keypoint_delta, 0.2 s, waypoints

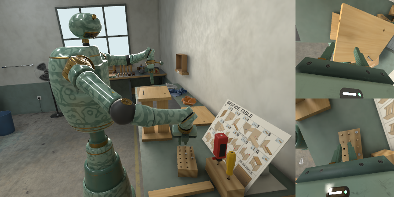R 149 506 742, 1 90 43, 100 3 -7, 19. L 15 281 1187, 4 96 -29, 0 -29 -96, 60. Base. Camera 1443, -2 32 95, 100 7 0

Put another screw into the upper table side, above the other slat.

R504516491510501499509500494 L500500500 B500500500
